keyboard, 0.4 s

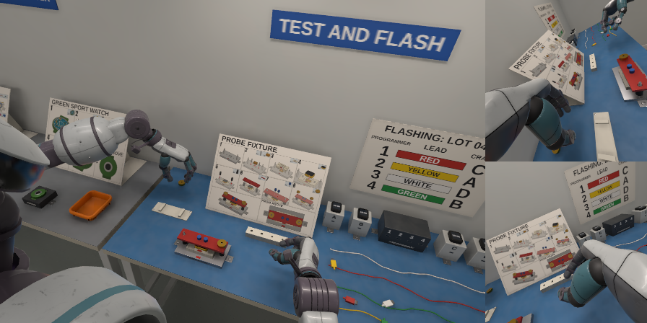R 143 729 562, -53 61 59, 74 0 67, 11, tips 21 36 153, 23 81 155, 9 54 93. L -212 730 877, 1 100 -1, -99 1 -14, 40, tips 21 -28 153, 34 -88 155, 9 -89 154. Camera 858, 3 59 81, 100 -4 0

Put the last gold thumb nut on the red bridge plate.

R> x1 L> a10 f25 w77 q14
